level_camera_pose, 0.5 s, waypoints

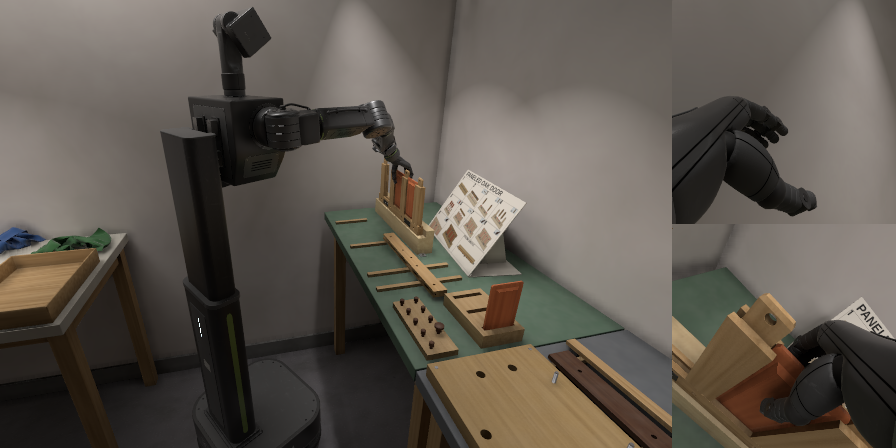R 271 417 1441, 1 100 1, 94 -1 35, 31, tips 12 18 105, 18 61 106, 3 61 105, -10 61 102, -23 63 92. L -127 225 1558, 89 12 45, 25 69 -68, 62, tips 13 -2 104, 18 -77 105, 3 -77 106, -11 -78 102, -23 -78 91. Base. Camera 640, 0 39 92, 100 0 0
R568604610501600501594499535031t500500500i500500500m500500500r500500500l500500500 L468556640589512545525569432062t500500500i500500500m500500500r500500500l500500500 B500500500

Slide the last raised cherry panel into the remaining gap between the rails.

R568572610501600501594499535031i500499499m501500500 Li500499500l500499500
